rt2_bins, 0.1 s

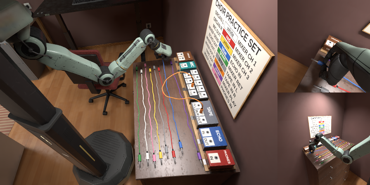R 578 -440 48, 18 22 -96, 41 -90 -13, 0, tips 23 44 128, 24 69 130, 8 54 76, -13 52 67. Base. Camera -319 -712 797, 57 32 -76, 36 -92 -12

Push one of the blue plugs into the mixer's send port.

0 125 123 142 122 131 129 255 128 128 128 128 128 128 128 128 128 128 128 128 128 128 128
